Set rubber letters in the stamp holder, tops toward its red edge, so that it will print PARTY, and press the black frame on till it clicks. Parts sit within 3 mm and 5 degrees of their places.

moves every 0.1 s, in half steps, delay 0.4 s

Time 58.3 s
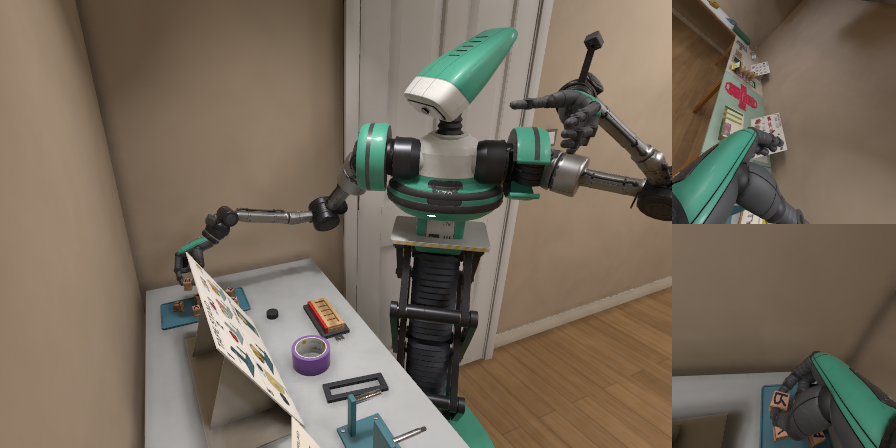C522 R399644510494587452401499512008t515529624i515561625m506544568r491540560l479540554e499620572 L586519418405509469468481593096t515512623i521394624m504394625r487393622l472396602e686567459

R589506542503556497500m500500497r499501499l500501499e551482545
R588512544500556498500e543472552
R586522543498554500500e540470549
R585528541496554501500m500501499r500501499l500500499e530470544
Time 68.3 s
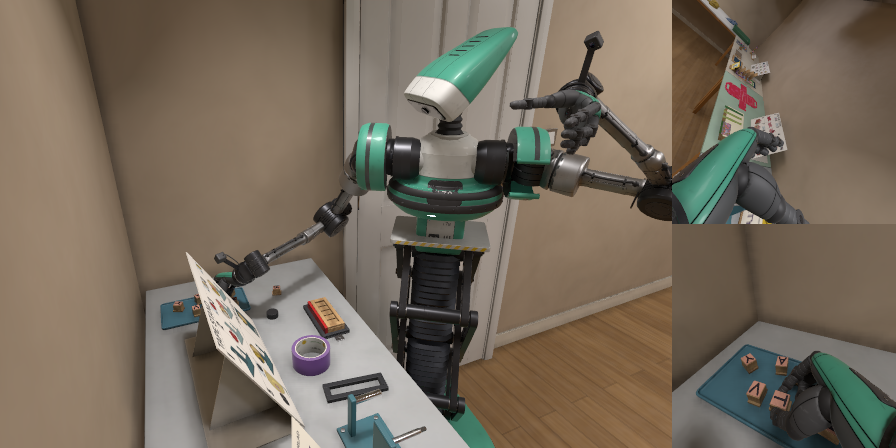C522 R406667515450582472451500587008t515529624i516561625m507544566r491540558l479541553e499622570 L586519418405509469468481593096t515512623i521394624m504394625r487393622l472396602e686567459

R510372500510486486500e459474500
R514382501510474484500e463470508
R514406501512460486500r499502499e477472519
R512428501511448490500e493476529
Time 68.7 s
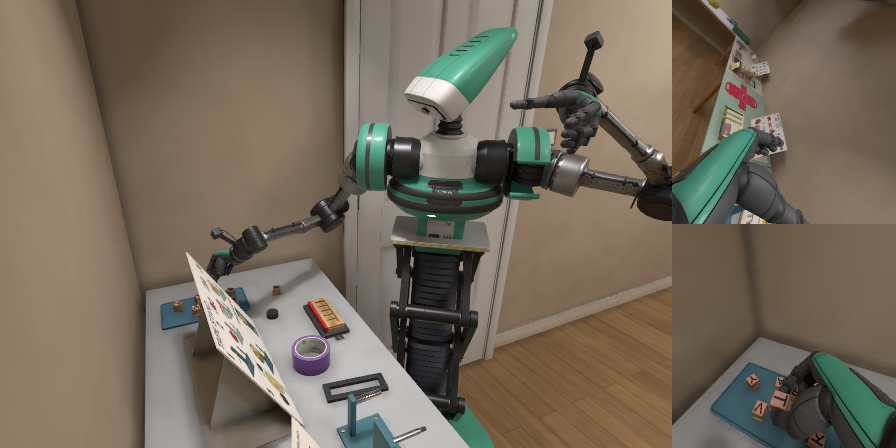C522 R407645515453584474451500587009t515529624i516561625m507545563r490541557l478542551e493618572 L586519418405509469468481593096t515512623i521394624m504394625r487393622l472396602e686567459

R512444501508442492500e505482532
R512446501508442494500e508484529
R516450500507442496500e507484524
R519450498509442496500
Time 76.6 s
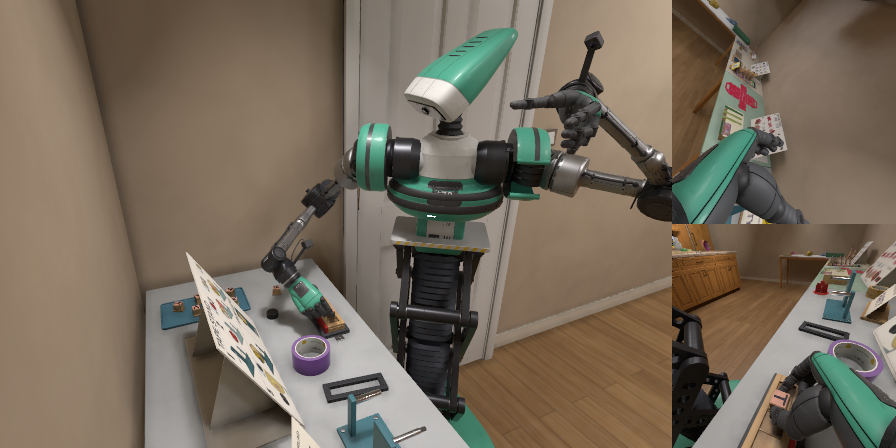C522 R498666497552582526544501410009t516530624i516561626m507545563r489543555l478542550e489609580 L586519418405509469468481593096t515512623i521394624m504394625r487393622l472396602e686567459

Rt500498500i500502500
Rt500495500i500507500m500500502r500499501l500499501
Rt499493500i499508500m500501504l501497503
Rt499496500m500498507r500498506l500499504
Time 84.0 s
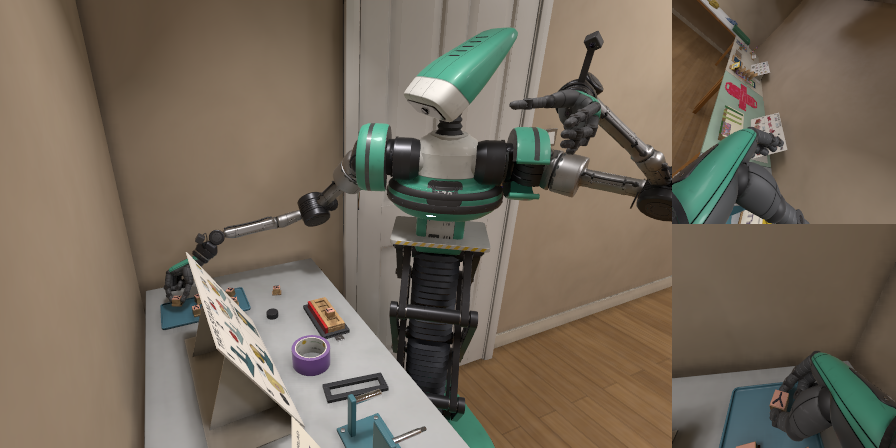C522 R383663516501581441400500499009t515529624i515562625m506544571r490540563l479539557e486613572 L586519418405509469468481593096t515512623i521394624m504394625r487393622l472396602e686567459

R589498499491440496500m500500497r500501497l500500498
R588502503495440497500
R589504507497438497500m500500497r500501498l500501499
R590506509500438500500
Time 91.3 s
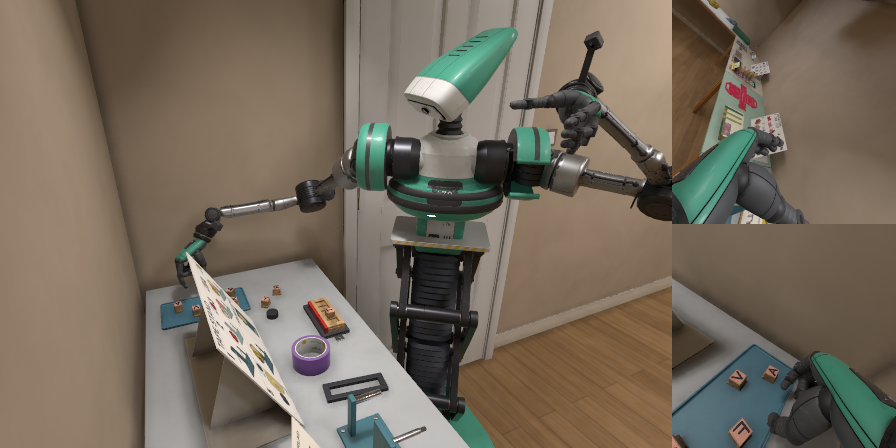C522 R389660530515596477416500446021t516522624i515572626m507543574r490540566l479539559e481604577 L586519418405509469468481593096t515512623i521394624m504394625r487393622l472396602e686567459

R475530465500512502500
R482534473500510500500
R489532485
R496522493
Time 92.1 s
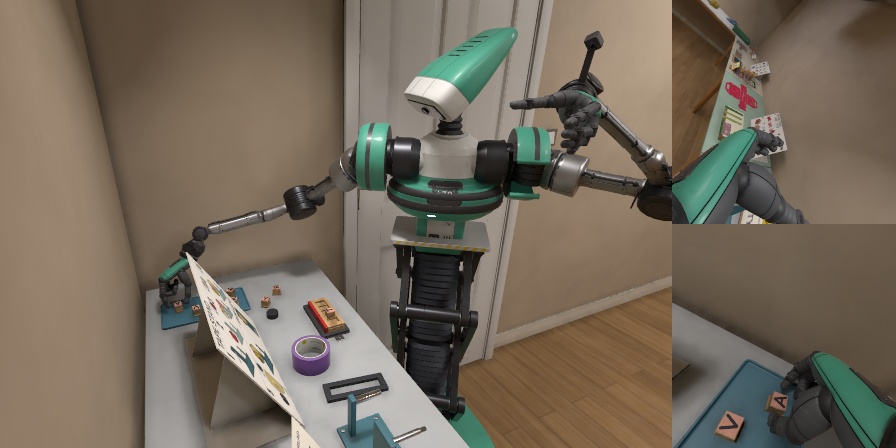C522 R380670516512596475409500458021t516522624i515572626m507543574r490540566l479539559e474606563 L586519418405509469468481593096t515512623i521394624m504394625r487393622l472396602e686567459

Rt500502500i500497500
Rt500505500i500494500
hold
R500498502t499504500i500494500
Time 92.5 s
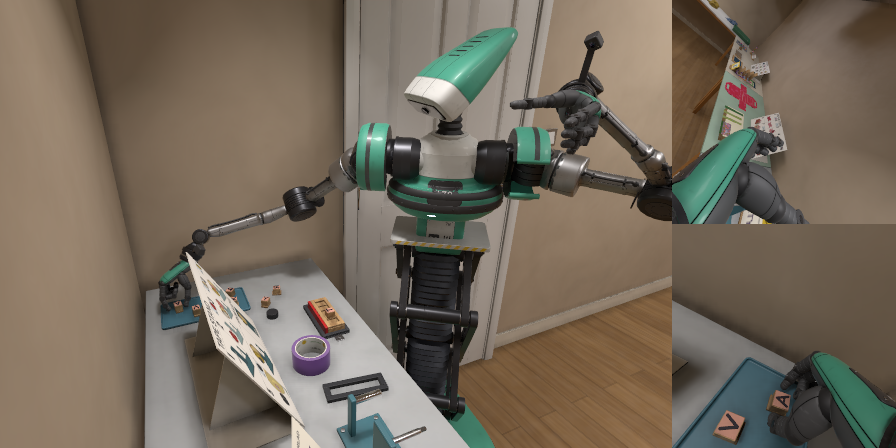C522 R380671516512596475409500458021t516522624i515572626m507543574r490540566l479539559e474606563 L586519418405509469468481593096t515512623i521394624m504394625r487393622l472396602e686567459

Rt499503500i500494500
Rt499503500i500494500
Rt500504500i501494500
Rt501503499i501495498
Rt501510497i502489496m500500497r500501498l500500498
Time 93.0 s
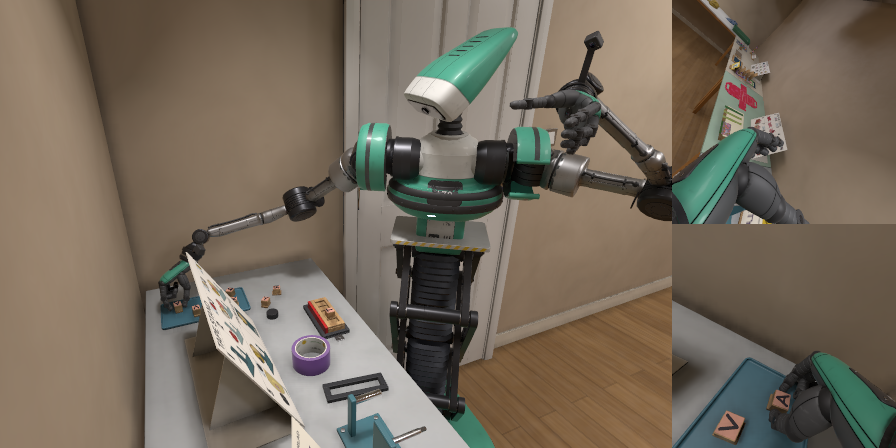C522 R380671516512596475409500458012t515527624i515565626m507543574r490540566l479539559e474606563 L586519418405509469468481593096t515512623i521394624m504394625r487393622l472396602e686567459

Rt502516495i503484494r500500497
Rt501518495m500500497l501500497
Ri502484494m500500497r500500497
Rm500500497r500500497l501501498
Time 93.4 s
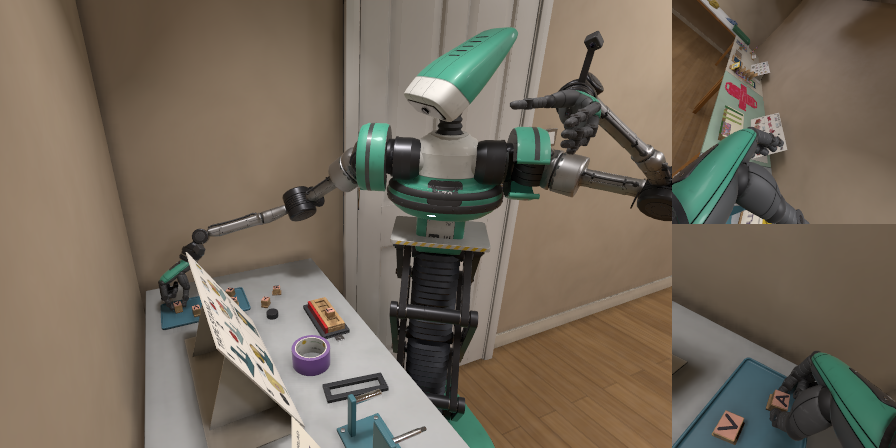C522 R380671516512596475409500458010t515527624i516561626m507544574r490540566l478539559e474606563 L586519418405509469468481593096t515512623i521394624m504394625r487393622l472396602e686567459

Rt502517495m500500497r500500497l501501498
Rm500500497r500501497l500500498
Rm500500497l500500498
R500496500m500500497r500501497l500500498
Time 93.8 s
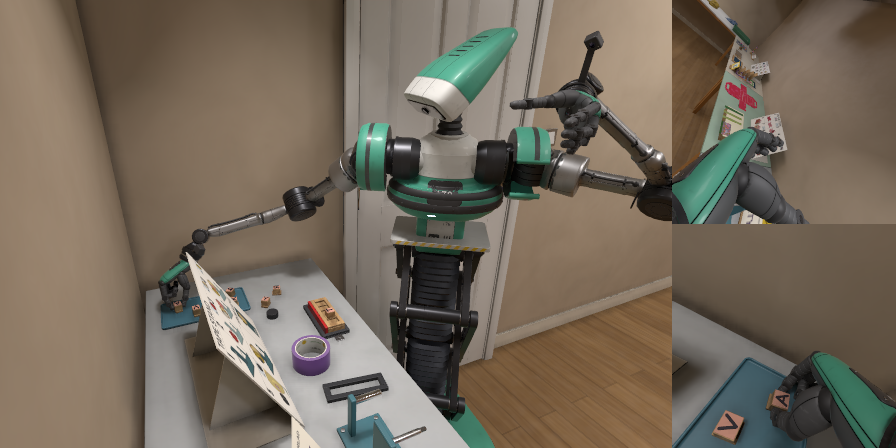C522 R380671516512596475409500458008t515529624i516560625m507544570r490540562l479540556e474606563 L586519418405509469468481593096t515512623i521394624m504394625r487393622l472396602e686567459

R502476499
R502450499500502500500m500500497r500501498l500501498
R511422498500508500500
R526406496500516500500
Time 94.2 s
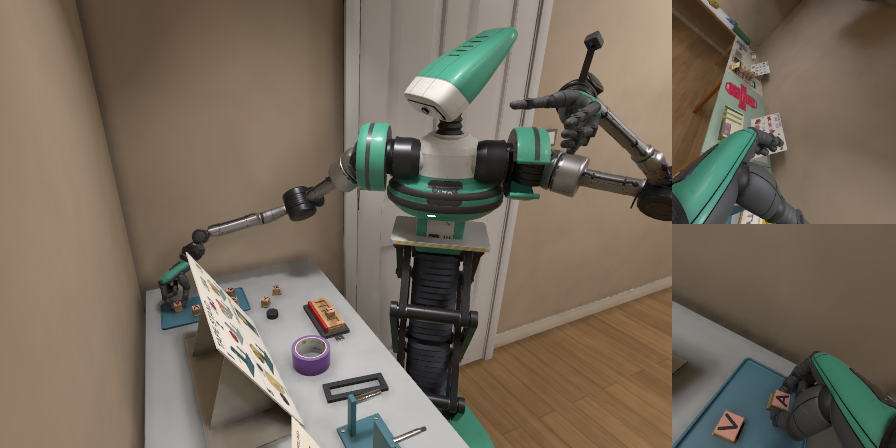C522 R380671516512596475409500458008t515529624i516560625m507544566r490541559l478540553e474606563 L586519418405509469468481593096t515512623i521394624m504394625r487393622l472396602e686567459

R554408490500528500500m500501499r500502499
R581418487500540498500
R603436484500548498500
R616452481498550500500
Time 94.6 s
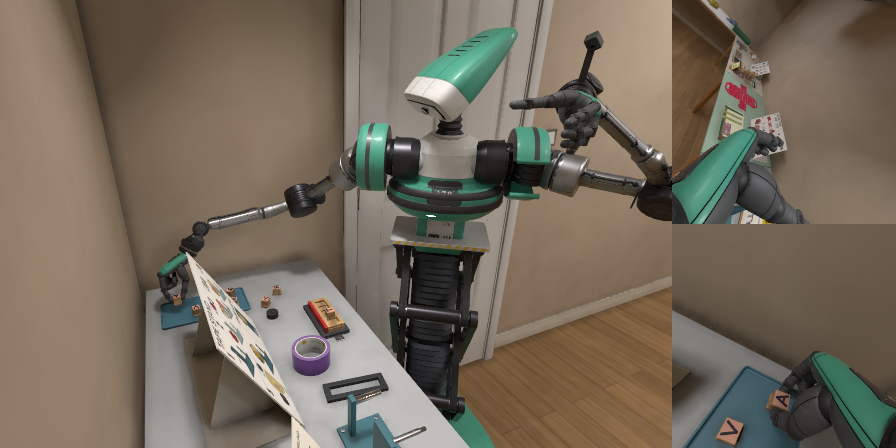C522 R381659516510596475408500462009t515529624i516560625m507544563r490542556l478541551e477603572 L586519418405509469468481593096t515512623i521394624m504394625r487393622l472396602e686567459

R625472477498552500500e565536520
R627486475500552498500e558536508
R629502476501550496500e551536494
R627514475499550498500e547538485
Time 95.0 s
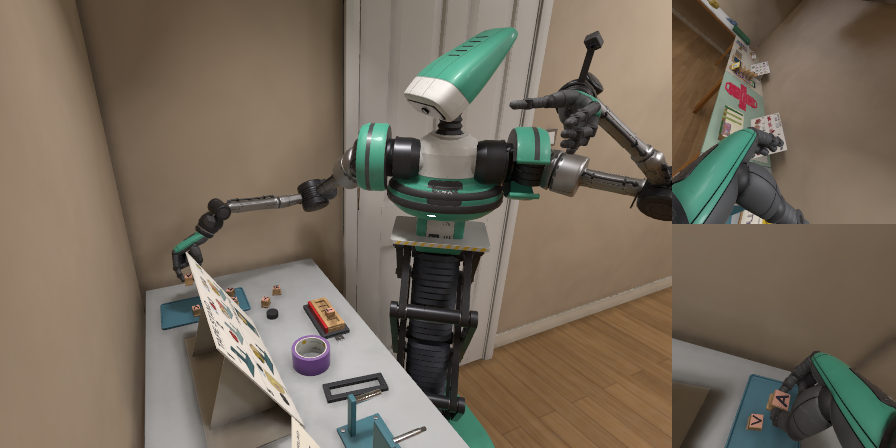C522 R399643513502596473400499491009t515529624i516560625m507545562r490543556l478541551e491607583 L586519418405509469468481593096t515512623i521394624m504394625r487393622l472396602e686567459

R625530475499552498500e541538475
R619544477501550496500e537540468
R600556479501542496500e533536467
R576566483500534498500e530530470
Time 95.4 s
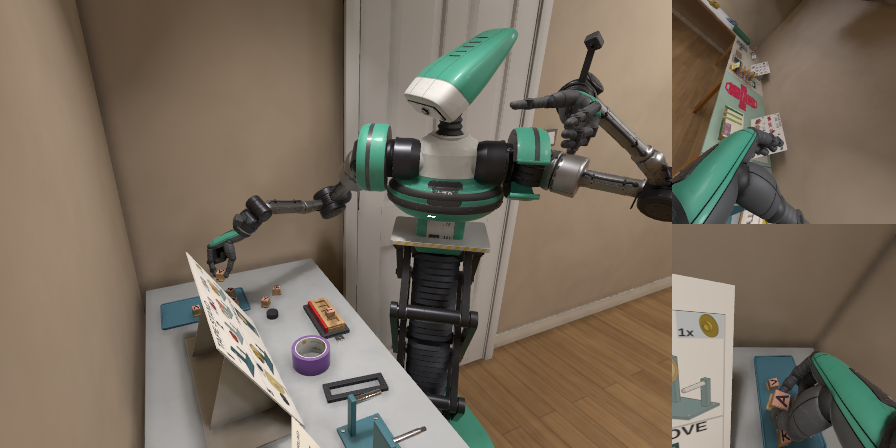C522 R425641508491596474404499528009t515529624i516560625m507545562r490543556l478541551e502615583 L586519418405509469468481593096t515512623i521394624m504394625r487393622l472396602e686567459

R546560488500520498500
R522546495500508498500
R506528499
R502512500500500498500
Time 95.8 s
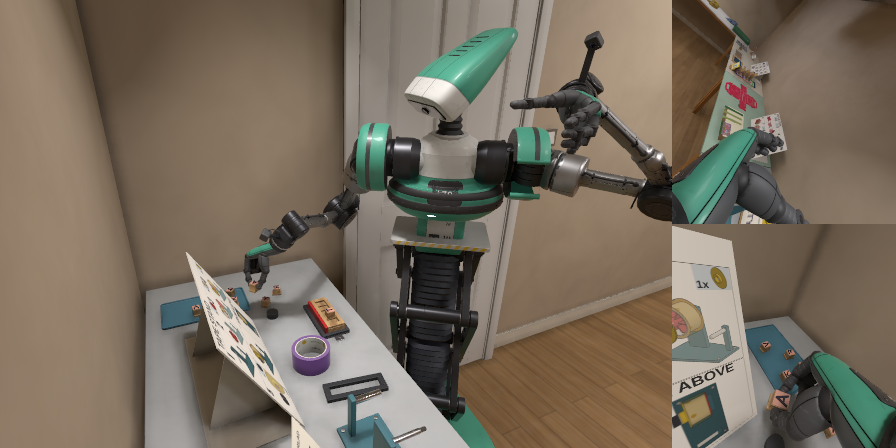C522 R448650504483596477419499558009t515529624i516560625m507545562r490543556l478541551e510622577 L586520418405509469468481593096t515512623i521394624m504394625r487393622l472396602e686567459

hold
hold
hold
B503504495
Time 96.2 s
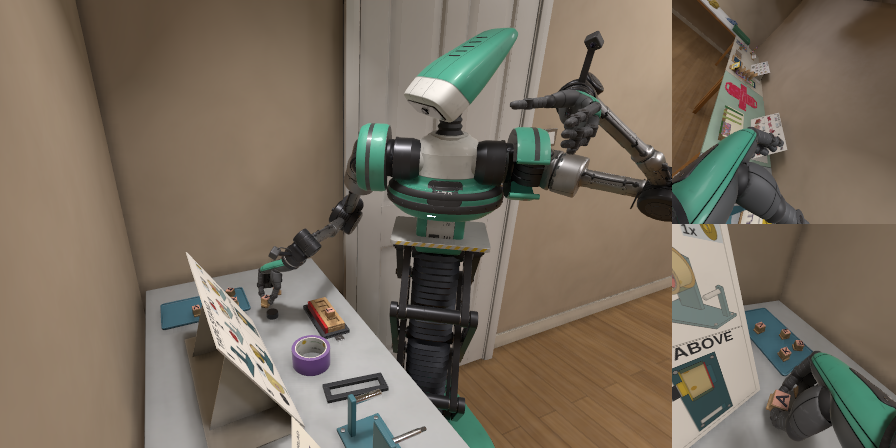C522 R452658503482596479423499564009t515529624i516560625m507545562r490543556l478541551e512623576 L586519418405509469468481593096t515512623i521394624m504394625r487393622l472396602e686567459

B509513484
B516523472
B522532461
B528539451
B533545442
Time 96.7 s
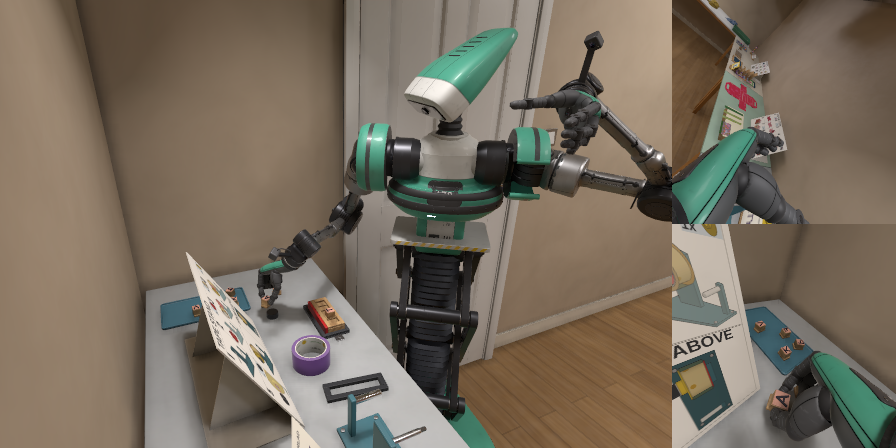C522 R452659504482596479423500564009t515529624i516560625m507545562r490543556l478541551e515623575 L585519418405509470469481593096t515512623i521394624m504394625r487393622l472396602e687567455

B537550436
B539553433
B540553431
B539552432
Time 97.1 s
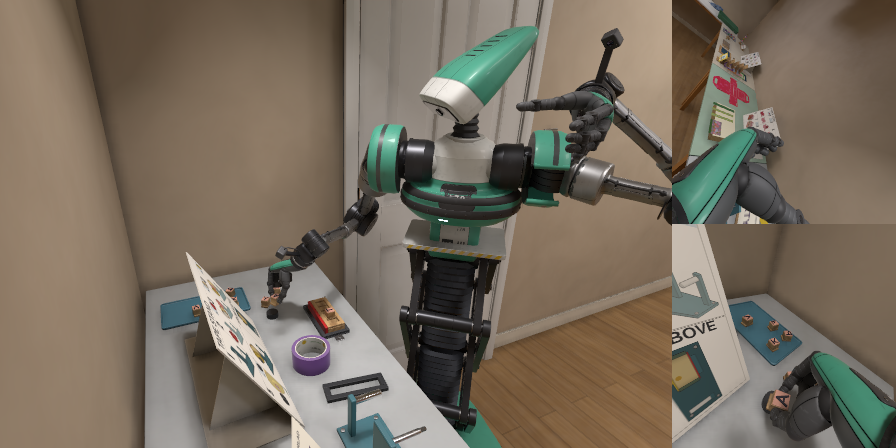C522 R462658506479596481432500573009t515529624i516560625m507545562r490543556l478541551e534623569 L583519404402509482480481596096t515512623i521394624m504394625r487393622l472396602e688567426

Rt503517495 B537550436
B533546442
B528540450
B522532460
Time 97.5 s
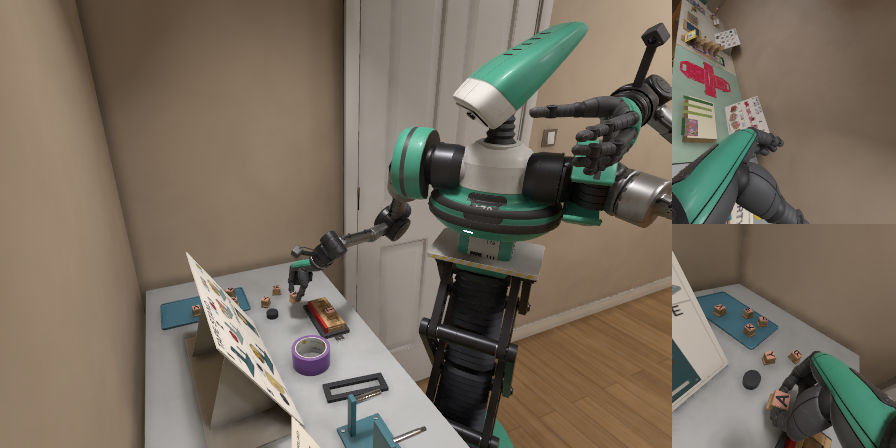C522 R476658508476596486448500585009t515529624i516560625m507545562r490543556l478541551e560623555 L575519384400509502500481598096t515512623i521394624m504394625r487393622l472396602e681567385

B516523471
B509513484
hold
hold
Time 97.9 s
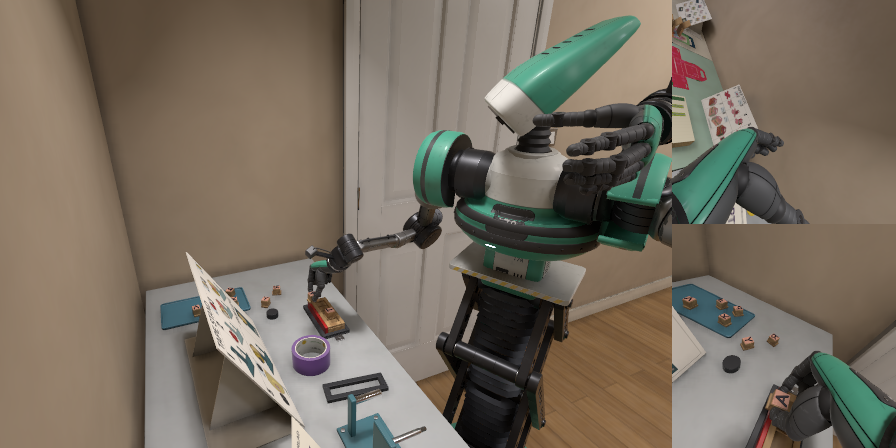C522 R488658507474596490462499593009t516529624i516560625m507545562r490543556l478541551e577623542 L565520368402509518516481597096t515512623i521394624m504394625r487393622l472396602e672567355

hold
hold
hold
hold
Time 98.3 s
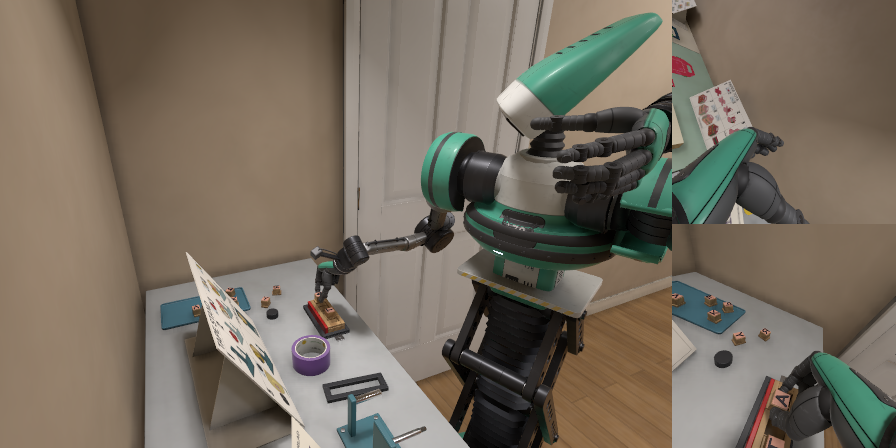C522 R491658507474596491466499594009t516529624i516560625m507545562r490543556l478541551e580623539 L562520365403509522520481596096t515512623i521394624m504394625r487393622l472396602e669567349

hold
hold
hold
R503502501
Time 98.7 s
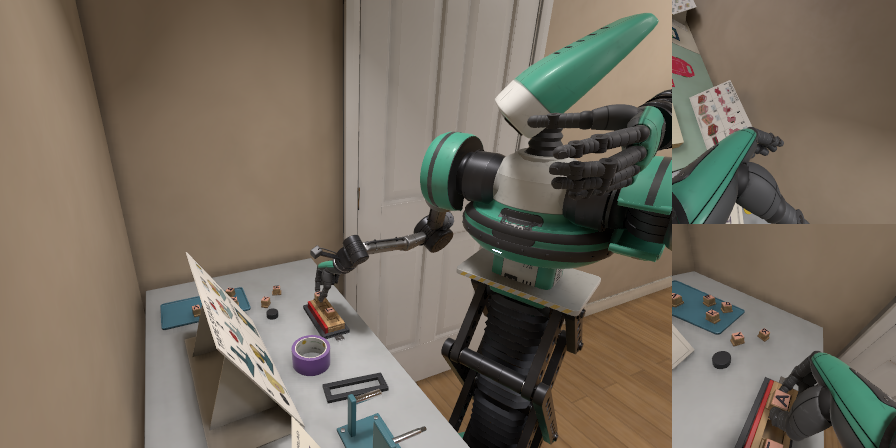C522 R491659507474596491466500594009t516529624i516560625m507545562r490543556l478541551e580623539 L562520365403509522520481596096t515512623i521394624m504394625r487393622l472396602e670567349

R507504502
R509506503
R508508504499500498500
R508508504
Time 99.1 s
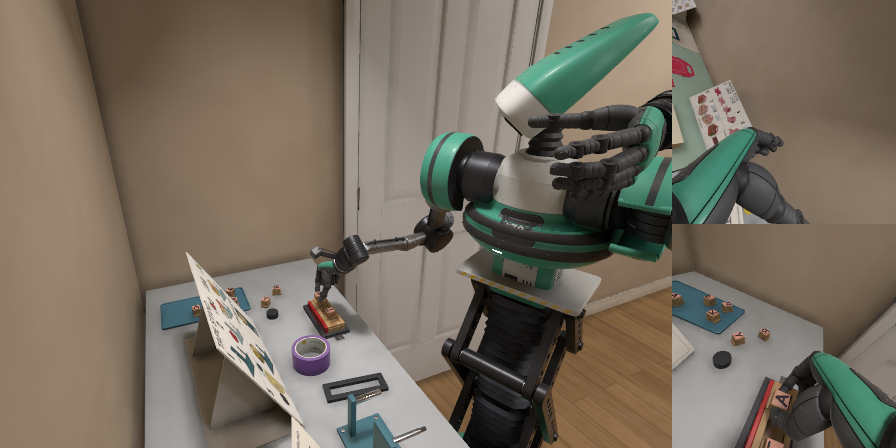C522 R491659507474596491466500594009t516529624i516560625m507545562r490543556l478541551e580623539 L562519366403509522520481596096t515512623i521394624m504394625r487393622l472396602e670567350

R508508504
R505508503
R503510503
R503510503t501518495
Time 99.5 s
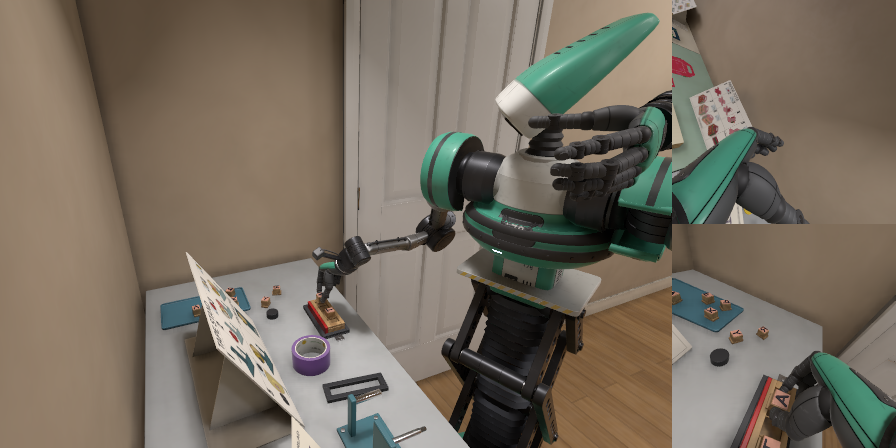C522 R492660508474596491466500594009t516529624i516560625m507545562r490543556l478541551e582623539 L562519365403509522520481596096t515512623i521394624m504394625r487393622l472396602e670567350

R504512501
R503512501
R500512500
R500510500
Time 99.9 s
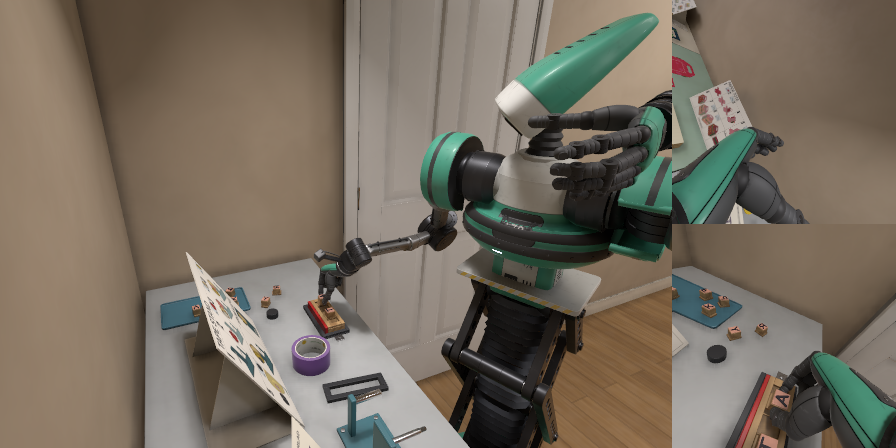C522 R493662509475596491466500594009t516529624i516560625m507545562r490543556l478541551e584622540 L562519365403509522520481596096t515512623i521394624m504394625r487393622l472396602e670567350

R500510500
R500510500
R500512500
hold
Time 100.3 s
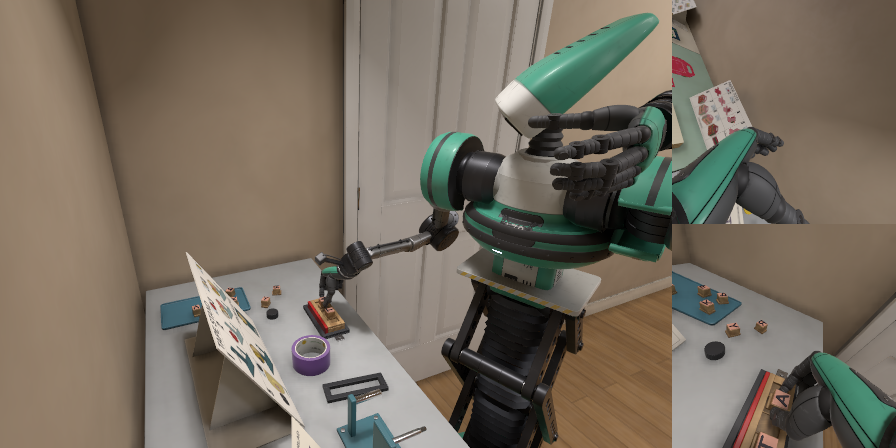C522 R494665509475596491466500594009t516529624i516560625m507545562r490543556l478541551e584622539 L562519365403509522520481596096t515512623i521394624m504394625r487393622l472396602e670567350

R500500500
hold
hold
R500500500
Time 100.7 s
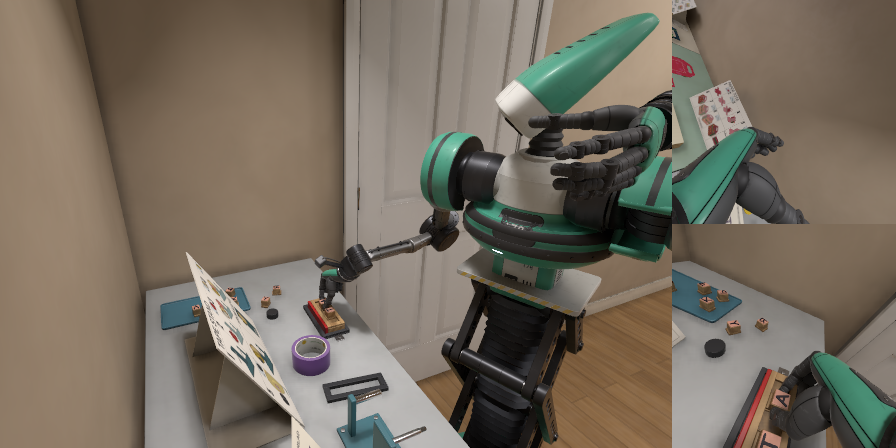C522 R494666509474596491466500594009t516529624i516560625m507545562r490543556l478541551e584622539 L562519365403509522520481596096t515512623i521394624m504394625r487393622l472396602e670567350

hold
hold
Rt500513496i502488496
Rt500504499i501496499
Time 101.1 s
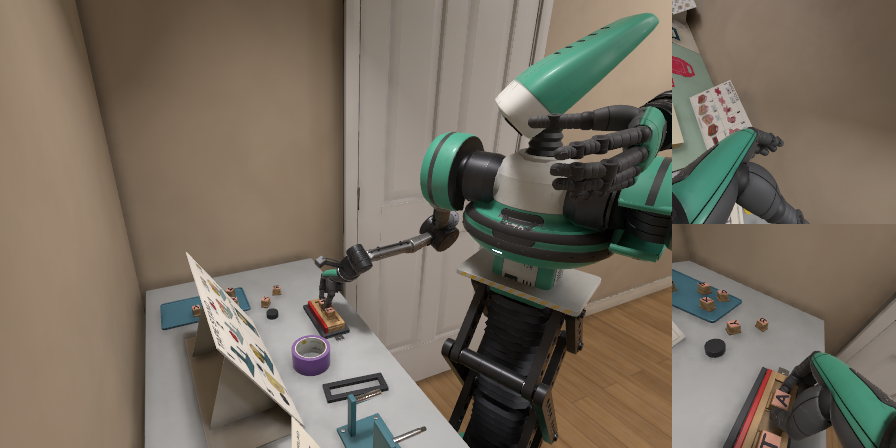C522 R494666509475596491466500594009t515529624i516561625m507545562r490543556l478541551e584622539 L562519365403509522520481596096t515512623i521394624m504394625r487393622l472396602e670567350

Rt500499500i500501500
Rt500499500i500501500
Rt500498500i499501500
Rt500498500i499502500
Rt500495500i500507500m500500502r500499501l500499501
Rt500494500i500509500m500497504r500499502l501498503
Rt500497500m499500505r500498506l501498505
Ri500503500m499500506r500499504
Rm500500506r500499507
Rm500500502l500500502
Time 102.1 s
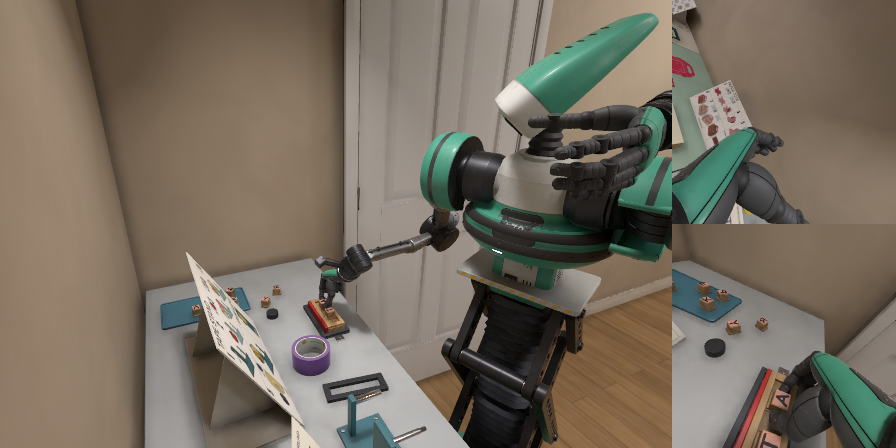C522 R494666509475596491466500594017t515524624i515567625m507545563r490543556l478541552e584622539 L562519365403509522520481596096t515512623i521394624m504394625r487393622l472396602e670567350

R500496500m500500502r500499503
R502478499m500500502r500500501l500500502
R496458501500502500500m500500502
R476448510499512504500m500500502l500500502
